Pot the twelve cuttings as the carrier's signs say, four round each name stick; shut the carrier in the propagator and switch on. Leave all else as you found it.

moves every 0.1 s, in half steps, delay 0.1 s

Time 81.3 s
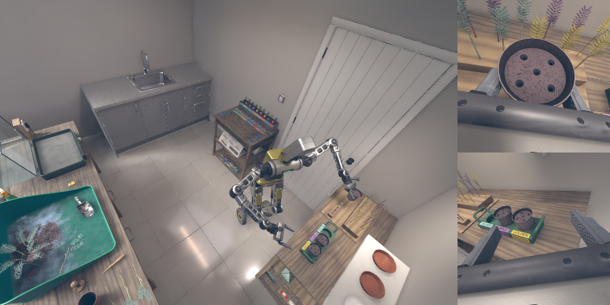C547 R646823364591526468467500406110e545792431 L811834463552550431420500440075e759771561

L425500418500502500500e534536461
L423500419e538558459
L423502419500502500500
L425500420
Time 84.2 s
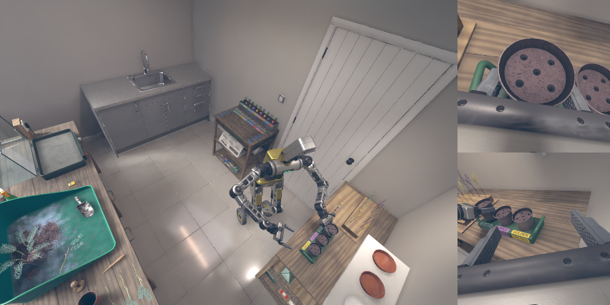C547 R646823364591526468467500406110e545792431 L745860394549550429418500443075e752843497

L499532503
L500522500
L500516500
L500508500
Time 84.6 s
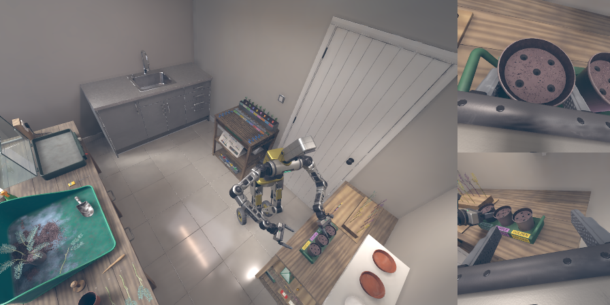C547 R646823364591526468467500406110e545792431 L745866394549550429418500443075e751845498

hold
hold
L500500500500500500516
hold
hold
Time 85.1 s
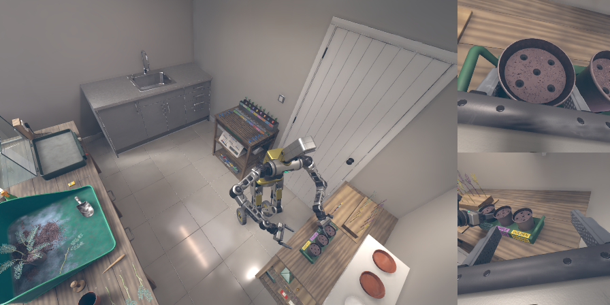C547 R645823364591526468467500406110e545792431 L745867394549550429418500443083e751845498

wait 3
L499500503
L495496509
L489488515
L479478530
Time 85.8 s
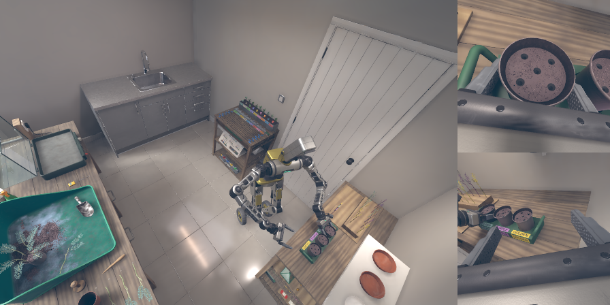C547 R645823364591526468467500406110e545792431 L745867395549550429418500443091e751845498

L472470543
L468466549
L466468546
L475476534
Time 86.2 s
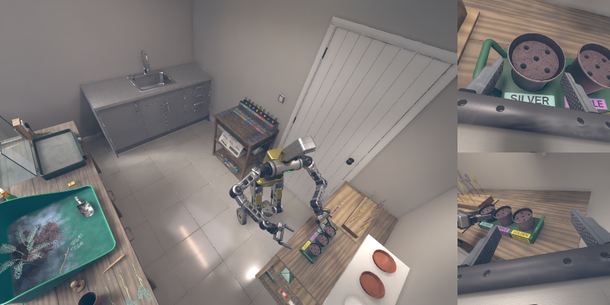C547 R645823364591526468467500406110e545792431 L739861403549550428417499444091e752845502

L485484521
L494492511
hold
hold
